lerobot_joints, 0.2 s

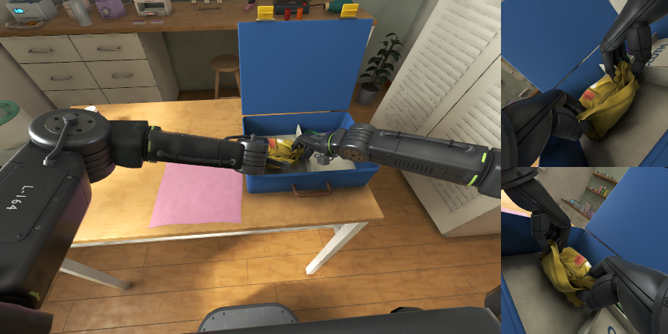R joints 75 62 -96 108 58 -28 41, 540 -182 53, 8 26 -96, 90 40 18, 1, tips 14 37 102, 17 51 105, 3 51 105, -11 44 102, -23 45 92. L joints 85 12 -108 97 32 -65 97, 539 -76 52, 16 -9 -98, -97 19 -18, 0, tips 15 -41 102, 19 -51 106, 3 -48 105, -10 -43 102, -23 -44 92. Torso joints 676. Base. Camera 129 -7 540, 62 -5 -79, -8 -100 0
{"right_j1.pos": 75.3, "right_j2.pos": 61.5, "right_j3.pos": -96.1, "right_j4.pos": 107.7, "right_j5.pos": 57.6, "right_j6.pos": -27.5, "right_j7.pos": 41.1, "right_grip.pos": 1, "right_thumb_x.pos": 14.1, "right_thumb_y.pos": 37.3, "right_thumb_z.pos": 102.3, "right_index_x.pos": 17.3, "right_index_y.pos": 51.1, "right_index_z.pos": 105.4, "right_middle_x.pos": 2.6, "right_middle_y.pos": 51.0, "right_middle_z.pos": 105.5, "right_ring_x.pos": -10.8, "right_ring_y.pos": 44.5, "right_ring_z.pos": 102.2, "right_little_x.pos": -22.9, "right_little_y.pos": 45.4, "right_little_z.pos": 91.6, "left_j1.pos": 85.5, "left_j2.pos": 11.8, "left_j3.pos": -108.0, "left_j4.pos": 97.3, "left_j5.pos": 31.9, "left_j6.pos": -65.3, "left_j7.pos": 96.8, "left_grip.pos": 0, "left_thumb_x.pos": 15.0, "left_thumb_y.pos": -40.7, "left_thumb_z.pos": 101.8, "left_index_x.pos": 19.4, "left_index_y.pos": -51.4, "left_index_z.pos": 106.1, "left_middle_x.pos": 3.1, "left_middle_y.pos": -47.7, "left_middle_z.pos": 105.1, "left_ring_x.pos": -10.2, "left_ring_y.pos": -43.1, "left_ring_z.pos": 102.3, "left_little_x.pos": -22.9, "left_little_y.pos": -44.5, "left_little_z.pos": 91.8, "t1.pos": 676.4, "forward.pos": 0.0, "left.pos": 0.0, "turn_left.pos": 0.0}

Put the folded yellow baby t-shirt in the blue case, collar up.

{"right_j1.pos": 77.0, "right_j2.pos": 61.2, "right_j3.pos": -97.9, "right_j4.pos": 107.6, "right_j5.pos": 59.4, "right_j6.pos": -28.1, "right_j7.pos": 39.9, "right_grip.pos": 0, "right_thumb_x.pos": 16.0, "right_thumb_y.pos": 55.5, "right_thumb_z.pos": 93.0, "right_index_x.pos": 16.7, "right_index_y.pos": 35.7, "right_index_z.pos": 99.3, "right_middle_x.pos": 3.4, "right_middle_y.pos": 42.5, "right_middle_z.pos": 101.6, "right_ring_x.pos": -10.9, "right_ring_y.pos": 44.5, "right_ring_z.pos": 102.3, "right_little_x.pos": -22.9, "right_little_y.pos": 45.4, "right_little_z.pos": 91.6, "left_j1.pos": 85.4, "left_j2.pos": 11.8, "left_j3.pos": -107.9, "left_j4.pos": 97.2, "left_j5.pos": 33.3, "left_j6.pos": -65.3, "left_j7.pos": 96.2, "left_grip.pos": 0, "left_thumb_x.pos": 16.1, "left_thumb_y.pos": -58.6, "left_thumb_z.pos": 91.8, "left_index_x.pos": 16.9, "left_index_y.pos": -33.9, "left_index_z.pos": 99.1, "left_middle_x.pos": 3.5, "left_middle_y.pos": -41.5, "left_middle_z.pos": 101.6, "left_ring_x.pos": -10.2, "left_ring_y.pos": -43.1, "left_ring_z.pos": 102.3, "left_little_x.pos": -22.8, "left_little_y.pos": -44.4, "left_little_z.pos": 91.8, "t1.pos": 677.3, "forward.pos": 0.0, "left.pos": 0.1, "turn_left.pos": 0.0}
